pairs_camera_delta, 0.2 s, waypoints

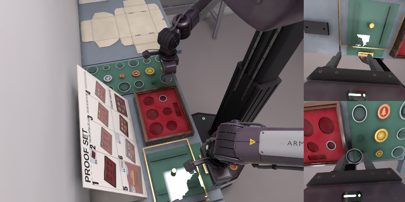R 63 -108 1006, 1 58 81, -23 -79 57, 51. L 181 231 723, 1 58 81, -23 -79 57, 81. Base. Camera 822, -1 -58 -81

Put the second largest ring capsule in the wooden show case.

R: position x=-15 y=+32 z=-25 grip=-9 | L: position x=+0 y=+0 z=+0 | base forward=+0 left=+0 turn_left=+0.0
